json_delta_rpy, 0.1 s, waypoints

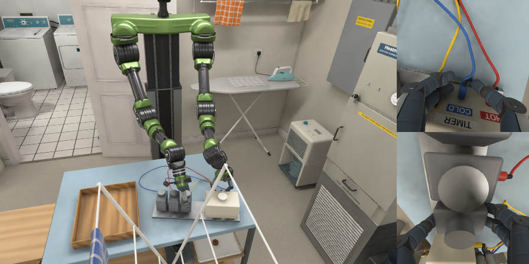R 734 -12 935, 3 22 -98, -99 13 -1, 64, tips 0 -45 144, 12 38 146, -12 35 146. L 721 167 917, 8 -11 -99, 19 98 -9, 27, tips 0 23 146, 12 -21 147, -12 -21 147. Base. Camera 1575 -203 1889, -80 23 -55, 25 97 4

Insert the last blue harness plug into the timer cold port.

{"right": {"position": {"x": -4.7, "y": 3.4, "z": 0.1}, "rotation": {"roll": -0.1, "pitch": 0.0, "yaw": 1.7}, "grip": 0.39, "thumb": {"thumb_x": 0.0, "thumb_y": 44.5, "thumb_z": -13.5}, "index": {"index_x": 0.0, "index_y": -30.6, "index_z": -8.1}, "middle": {"middle_x": 0.0, "middle_y": -26.2, "middle_z": -7.5}}, "left": {"position": {"x": -4.2, "y": 2.2, "z": 2.8}, "thumb": {"thumb_x": 0.0, "thumb_y": -0.3, "thumb_z": -0.1}, "index": {"index_x": 0.0, "index_y": -0.2, "index_z": 0.4}, "middle": {"middle_x": 0.0, "middle_y": 0.4, "middle_z": -0.1}}, "base": {"forward": -0.1, "left": -0.2, "turn_left": 0.0}}
